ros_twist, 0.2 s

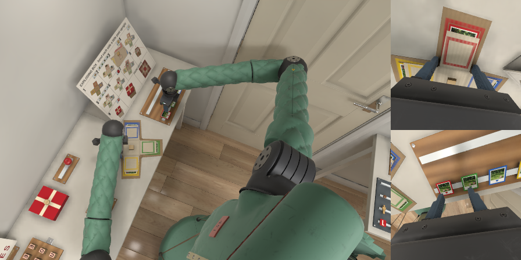R 563 -507 872, 0 0 -100, 11 -99 0, 56. L 654 -214 814, 0 0 -100, 54 -84 0, 81. Base. Camera 270 60 2076, 9 -39 -92, -87 -48 12

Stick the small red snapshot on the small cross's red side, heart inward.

right_twist: {linear: {x: -0.008, y: 0.060, z: -0.019}, angular: {x: 0.00, y: 0.00, z: 0.00}}
right_gripper: {position: 0.056}
left_twist: {linear: {x: 0.011, y: 0.013, z: 0.095}, angular: {x: 0.01, y: 0.01, z: -0.09}}
left_gripper: {position: 0.081}
cmd_vel: {linear: {x: 0.000, y: 0.000}, angular: {z: 0.00}}
